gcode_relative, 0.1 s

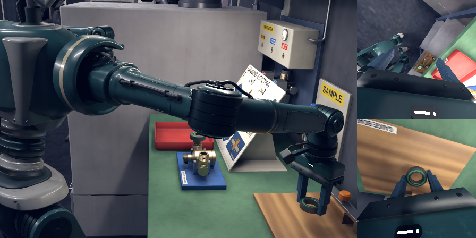R 337 -643 74, 1 0 -100, 33 94 0, 51. L 370 170 174, -2 1 -100, 89 -46 -2, 110. Base. Camera -455 -892 545, 72 61 -33, 65 -76 3

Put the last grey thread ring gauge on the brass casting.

T1 G91 G1 X-0.1 Y19.4 Z6.3 A0.2 B0.2 C4.1 S41.4
